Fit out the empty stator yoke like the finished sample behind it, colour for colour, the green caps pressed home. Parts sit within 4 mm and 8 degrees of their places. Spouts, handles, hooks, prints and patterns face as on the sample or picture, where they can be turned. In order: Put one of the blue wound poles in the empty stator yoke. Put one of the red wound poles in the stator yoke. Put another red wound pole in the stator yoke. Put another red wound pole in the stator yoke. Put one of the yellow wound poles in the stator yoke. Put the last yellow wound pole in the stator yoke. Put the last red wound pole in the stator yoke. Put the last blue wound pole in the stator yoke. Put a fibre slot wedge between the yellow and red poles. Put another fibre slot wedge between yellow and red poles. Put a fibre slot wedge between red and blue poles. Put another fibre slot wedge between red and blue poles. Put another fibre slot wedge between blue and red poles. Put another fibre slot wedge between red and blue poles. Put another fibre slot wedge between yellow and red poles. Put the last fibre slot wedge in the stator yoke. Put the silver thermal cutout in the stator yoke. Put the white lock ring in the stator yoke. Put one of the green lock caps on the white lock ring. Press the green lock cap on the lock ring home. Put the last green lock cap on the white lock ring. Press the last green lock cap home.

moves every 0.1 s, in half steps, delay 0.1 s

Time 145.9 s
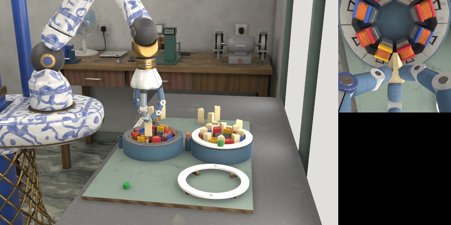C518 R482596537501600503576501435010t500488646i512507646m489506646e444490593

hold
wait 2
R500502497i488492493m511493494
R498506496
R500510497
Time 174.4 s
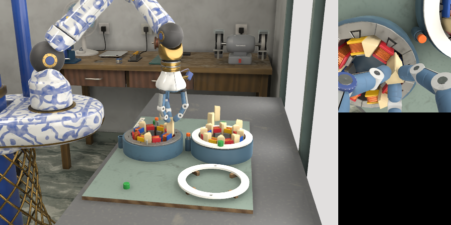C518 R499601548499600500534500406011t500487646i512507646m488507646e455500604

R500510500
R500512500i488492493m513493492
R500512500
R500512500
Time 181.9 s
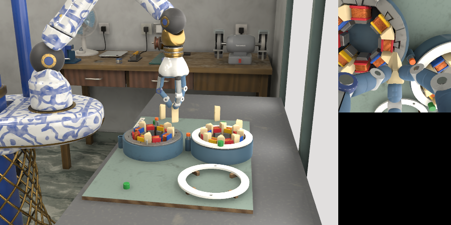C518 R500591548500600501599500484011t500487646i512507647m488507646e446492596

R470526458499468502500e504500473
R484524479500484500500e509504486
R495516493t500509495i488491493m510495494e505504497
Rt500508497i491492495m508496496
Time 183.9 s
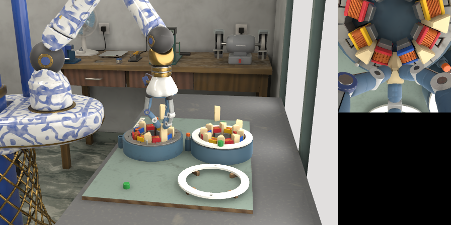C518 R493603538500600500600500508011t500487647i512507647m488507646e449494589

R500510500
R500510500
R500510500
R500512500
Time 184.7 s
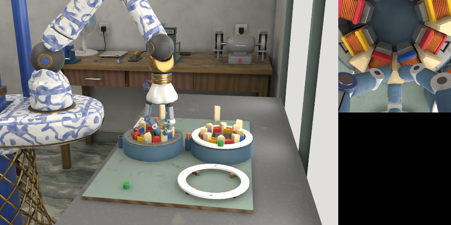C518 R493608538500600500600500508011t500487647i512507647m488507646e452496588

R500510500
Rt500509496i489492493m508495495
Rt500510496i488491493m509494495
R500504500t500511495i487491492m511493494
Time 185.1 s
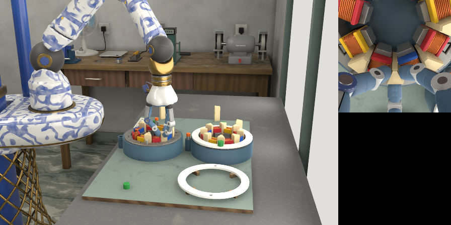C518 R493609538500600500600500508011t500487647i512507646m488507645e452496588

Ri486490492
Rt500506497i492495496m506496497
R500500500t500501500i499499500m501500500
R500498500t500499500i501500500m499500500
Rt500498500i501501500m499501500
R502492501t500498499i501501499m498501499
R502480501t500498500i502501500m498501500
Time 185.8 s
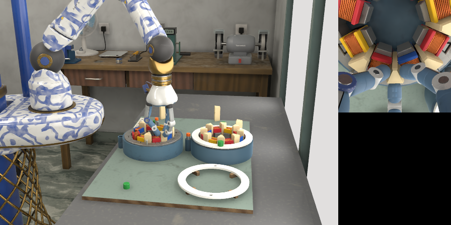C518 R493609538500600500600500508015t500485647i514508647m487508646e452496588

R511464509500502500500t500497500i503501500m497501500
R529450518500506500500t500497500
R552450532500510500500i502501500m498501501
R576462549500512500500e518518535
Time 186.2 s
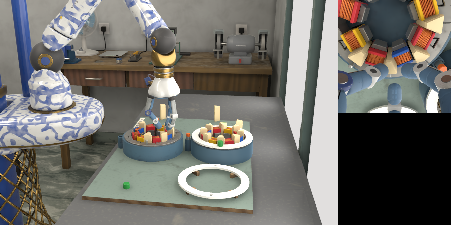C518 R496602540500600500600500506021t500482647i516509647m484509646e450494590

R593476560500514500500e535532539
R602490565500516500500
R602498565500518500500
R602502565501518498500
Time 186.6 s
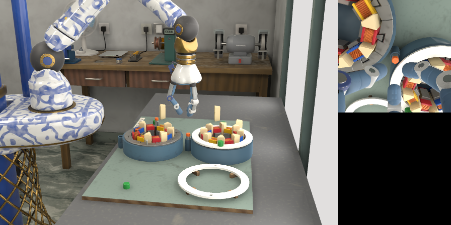C518 R514596552500600499600500496023t500481647i517509647m483509647e456500597

R602504565501516498500
R601508563501516498500
R601514563501518498500
R601522563501518498500
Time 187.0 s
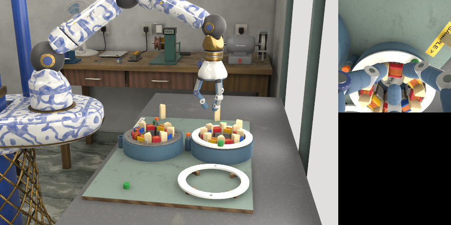C518 R536596565499600499599501483023t500481647i517509647m483509647e466512601

R590532555501514498500
R570544544503510497500
R547546528503508497500
R526538513
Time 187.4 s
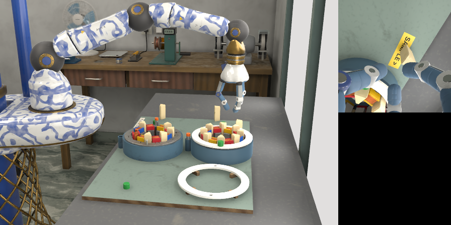C518 R554603577499600499596501473023t500481647i517509647m483509647e476531598

R510526503
R503512500
hold
hold
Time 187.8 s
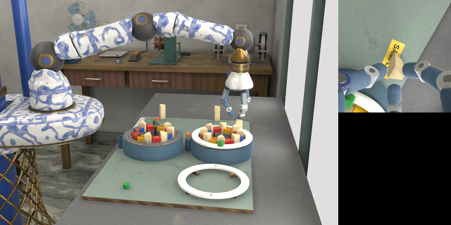C518 R557609579500600500596500471023t500481647i517509647m483509647e479537596

hold
hold
R503506493
R506512487
R503520487
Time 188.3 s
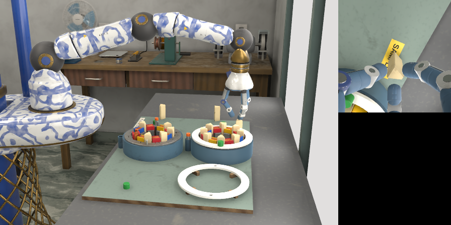C518 R558609578500600500596500471023t500481647i517509647m483509647e479537596

R501524496
R500516500
hold
hold
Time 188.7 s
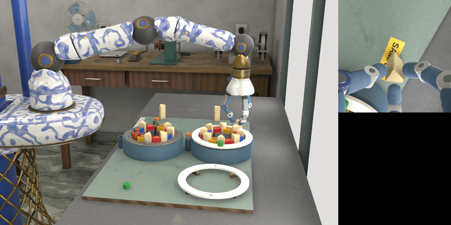C518 R558613577500600500596500471023t500481647i517509647m483509647e480540595

hold
Rt500503500i497499500m503499500
Rt500505500i495498500m504498500
Rt500505500m505498500
Rt500505500i495497500m505497500
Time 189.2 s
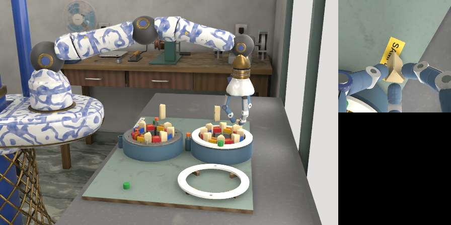C518 R558613577500600500596500471018t500484647i515509647m485509647e480540595

Rt500501500i499499500m505497500
Rt500502499i497498498m502498499
Rt500507496i491495495m507496495
Rt500509496i488494494m509495494
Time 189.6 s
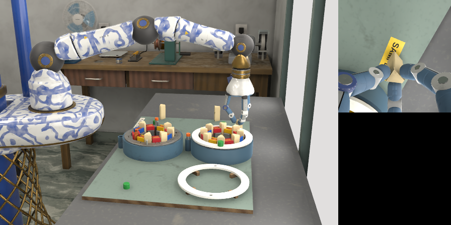C518 R558613577500600500596500471014t500485647i514508647m488507648e480540595

Ri490494494
Rm509495495
hold
hold
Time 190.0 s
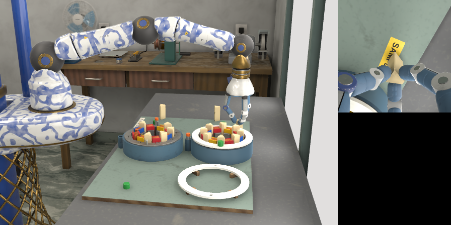C518 R558613577500600500596500471011t500487647i512508646m488506646e480540595

R497484500
R496466499500498500500
R483444496e486460517
R465430489
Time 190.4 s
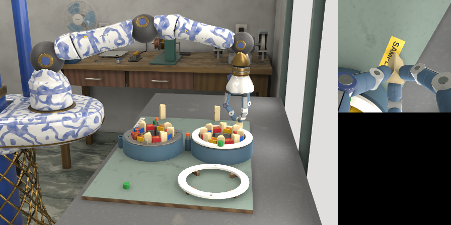C518 R558610577500600500596500472011t500487647i512508646m488506646e479537595

R437424482497498500500
R411430474499496502500
R393446470499494502500t500509496i489493494m511494494
R384464468499494502500t500510495i487492493m513493493
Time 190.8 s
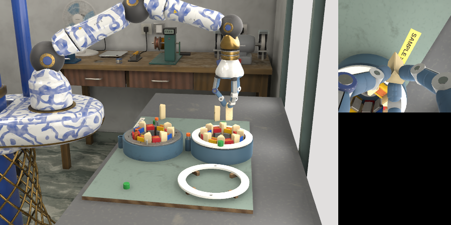C518 R546596573501600500596499473011t500487647i512508646m488506646e470519602

R381478466t500511494m513493492e428418516
R378486466500496503500e427428508
R380492467499494504500i487491492
R378496466497494503500t500510495
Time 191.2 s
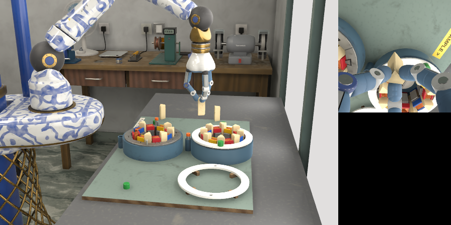C518 R521590567501600500597499477011t500487646i512508646m489507646e454500605

R378498466497494503500
R377500465499494502500
R378502463500494503500
R381504466499494504500e425462472
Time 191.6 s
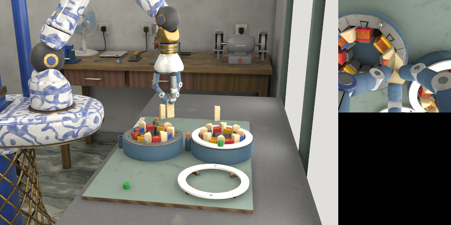C518 R496590560501600500598499481011t500487646i512507646m489507646e437487601

R397512471e439472477
R418522477497496503500e456482478
R449526484e484492487
R474524491e504500498
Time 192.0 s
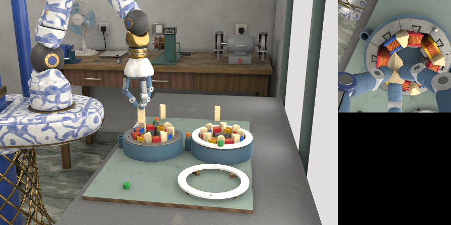C518 R474593554500600500599500485011t500487646i512507646m489507646e424481595

R490516497e510502503
Rt500507497i490494495m509495496
hold
Rm509495495
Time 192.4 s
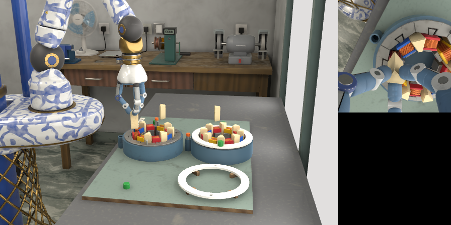C518 R470596553499600499599501485011t500487646i513507646m489507646e424481594

hold
R502502501500502500500
R502508501500504500500
R502510501500504500500
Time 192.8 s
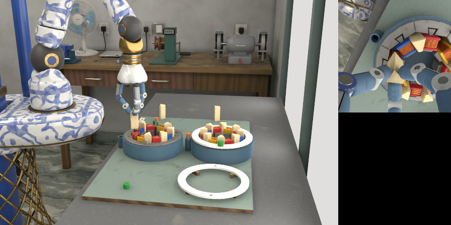C518 R471596553499600499599501485011t500487646i513507647m489507646e425481594

R500512500
R499512502
R500510500
R500510500
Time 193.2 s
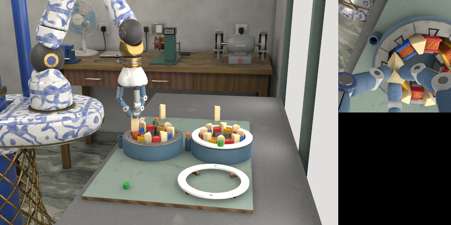C518 R471599553499600499599501483011t500487646i513507647m489507646e427482595

R500512500
R500512500
R500510500
R500510500
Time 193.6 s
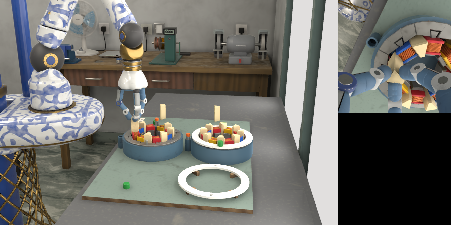C518 R471601553499600499599501483011t500487646i513507647m489507646e429483595

R500512500
R500512500t500509496i489493494m510494494
R500514500t500510495i487493493m512494493
R498514499t500511494i486492492m513493492
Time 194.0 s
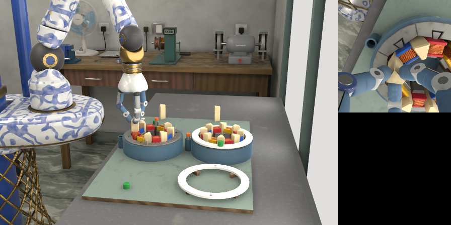C518 R471603553499600499599501483011t500487646i513507647m489507646e431483595

R498514499m513493493
R500514500
R500514500t500510495
R500514500
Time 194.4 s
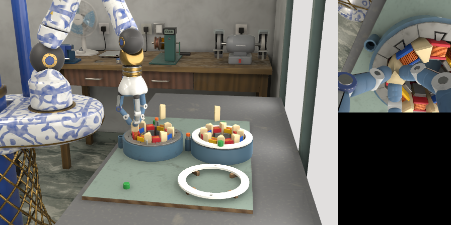C518 R471606553499600499599501483011t500487646i512507646m489507646e433484595

R500516500
R500516500
R500512500
hold
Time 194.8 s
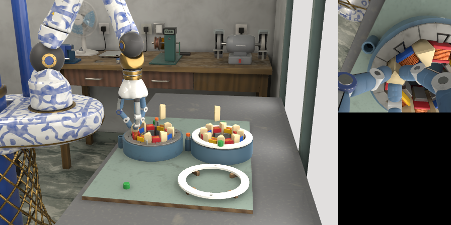C518 R471608553499600499599501483011t500487646i512507646m489507646e435485595

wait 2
Rt500506497i492495496m507496496
R500498500t500501500i499500500m501500500
Rt500499500i501500500m499500500
R499498502t500499500i501501500m499501500
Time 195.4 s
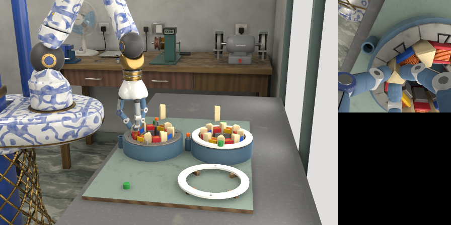C518 R471609553499600499599501483013t500486647i513508647m488507646e436485595

R500486503t500498499i501501499m499501499
R502472507t500498500i502501500m498501500
R507454523500498500500t500496500m497502500
R512446546500496500500i502501500
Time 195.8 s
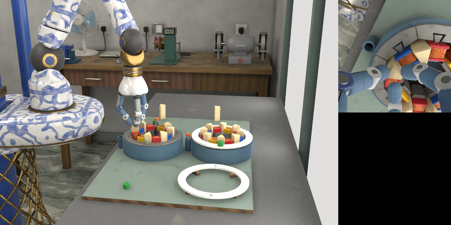C518 R471605554499600499599501483017t500484646i515509646m486508646e433484595

R521454576500494500500m498501500e444482519
R529468601500494500500t500499500e457490524
R532484613502492501500i501500500e475496528
R531494618503490500500m499500500e489502532
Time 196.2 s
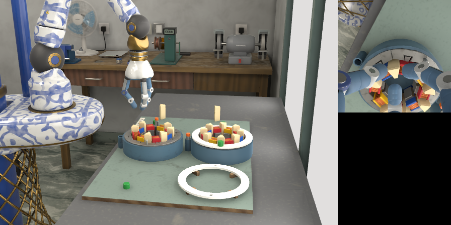C518 R476596571500600498599500488022t500481646i516510646m484510646e422480599

R531500618503492500500
R534502617503492500500
R534506617503492500500
R532510616503490500500
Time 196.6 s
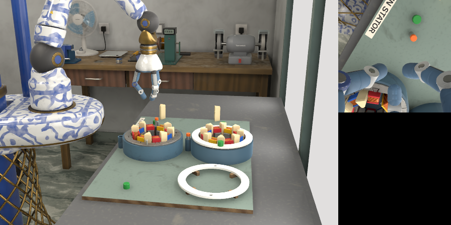C518 R483596596499600499600501494023t500481646i517510646m483510646e421482607

R529518614501492498500
R530528609501492498500
R525540590503494500500e526534560
R518546566503494500500
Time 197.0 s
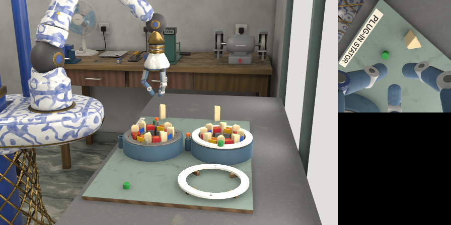C518 R489600619500600499600500500023t500481646i517510646m483510646e424487619

R511542537
R506534515
R503518503
hold
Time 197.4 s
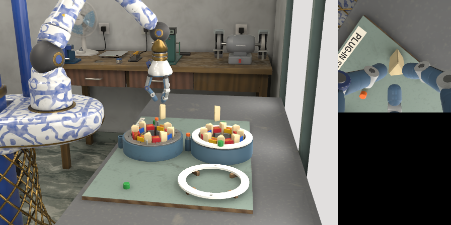C518 R491608626500600499600500502023t500481646i517510646m483510646e429492627

hold
R504508495
R508516493500498500500
R508522496
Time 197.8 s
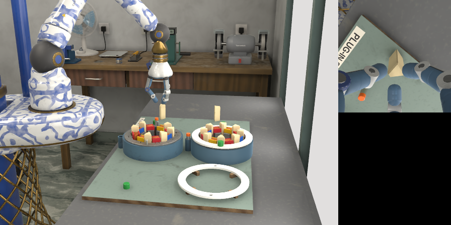C518 R492609626500600500600500502023t500481646i517510646m483510646e430493627

R504524498
R501516498
hold
hold
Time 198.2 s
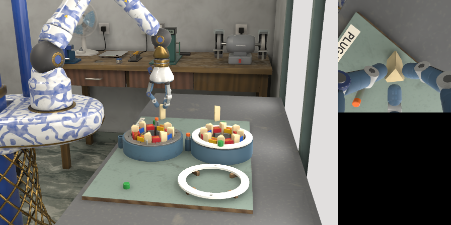C518 R493613625500600500600500503023t500481646i517510646m483510646e433495628

Rt500502500i498499500m502499500
Rt500504500i496498500m504498500
Ri496498500
Rt500504500i496498500m504498500
Rt500504500i496497500m504498500
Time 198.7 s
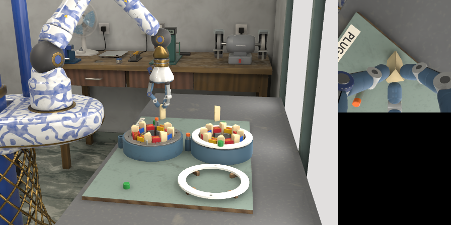C518 R493613625500600500600500503016t500484646i514508647m486508646e433495628

Rt500499500i500499500m504498500
Rt500501500i498498499m501499500
Rt500505498i493496496m505497497
Rt500510495i488493493m509495494
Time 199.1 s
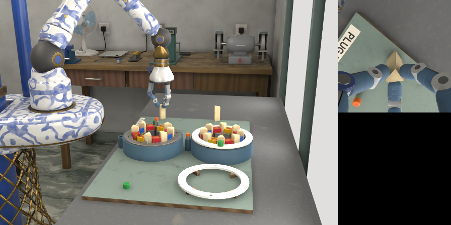C518 R493613625500600500600500503013t500485647i513508647m488507647e433495628

Rt500509496i489494494
hold
Rt500507497m508495496
hold
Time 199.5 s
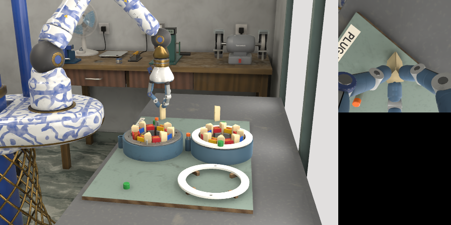C518 R493613625500600500600500503011t500487646i512508646m489506646e433495628

hold
R498486499
R498470496
R499448486501498498500
R499432473500496500500
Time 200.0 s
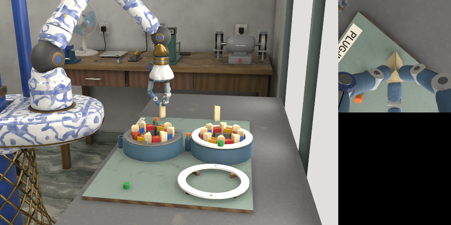C518 R492610625500600500600500503011t500487646i512508646m489506646e431494627

R496428445500492500500
R494434418500486500500t500508496i490493494m510494494
R493450397499484502500t500509495i488492493m511493493e481472444
R491470387499482502500t500510495i487491493m512493493e491482451
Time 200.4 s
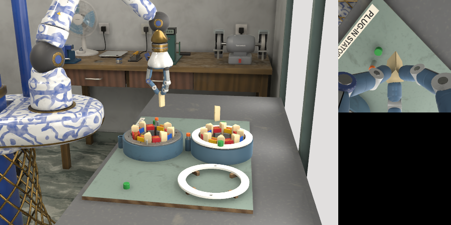C518 R492596614501600500600499509011t500487646i512508646m489506646e425486616

R491486384499482502500e501488454
R490496379499482502500e510492456
R492500380497482500500e515496463
R492502386497482500500e519498467
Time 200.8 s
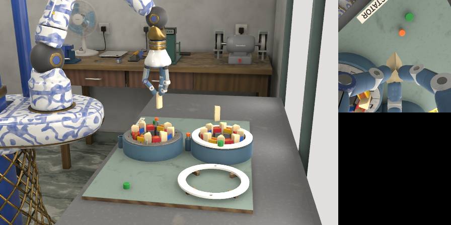C518 R489592590500600501598500522010t500487646i511507647m489506646e425483606

R492506398497484500500e523504475
R494512418500486500500e525508482
R496518448e524508489
R497520472497496500500t500509496i490493494m510494495
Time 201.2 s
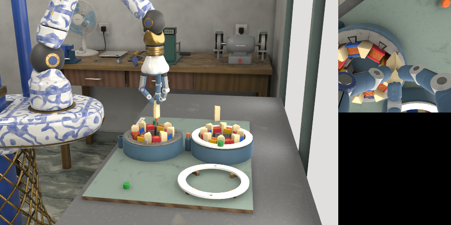C518 R488593569500600501594500533010t500487646i511507647m489506646e429483600

R499512489t500507497i492494495m508495496
R500504497
hold
hold
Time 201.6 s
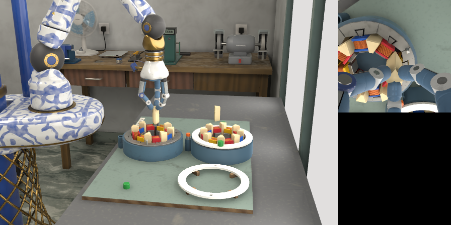C518 R487596565500600499594500535011t500486646i512507647m489506646e432484599

R502500501
R503504500
R504506498503500500500
R504510498
R501510498
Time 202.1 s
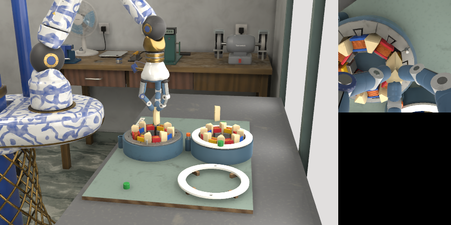C518 R488597565500600500594500535011t500486646i512507647m489506646e433485599

R500510500
R500510500
R500512500
R500512500
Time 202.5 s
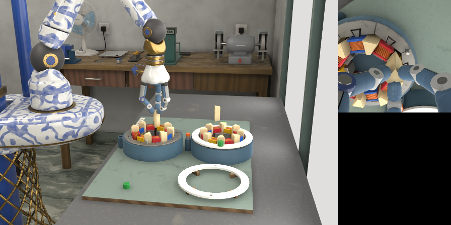C518 R488600565500600501594500535011t500486646i512507647m489506646e435485599

R500510500
R500510500
R500512500
R498512499
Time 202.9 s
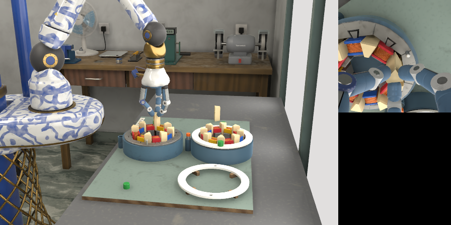C518 R488602565500600501594500535011t500486646i512507646m489506646e437486599

R498514499t500510495i490492494m510494494
R500516500t500511495i488492493m511493493
R500516500m512493493
R500516500
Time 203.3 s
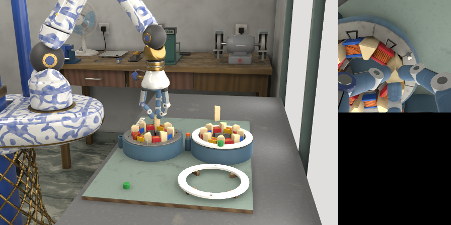C518 R488604565500600501594500535010t500486646i512507646m489506646e438487599

R500516500m511493493
R500516500
R500516500
R499516502
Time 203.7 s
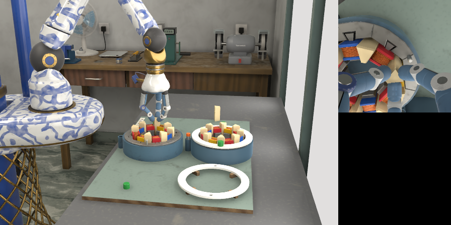C518 R488606565500600501594500535010t500487646i512507646m489506646e440488599

R499516502
R500514500
hold
R500506500
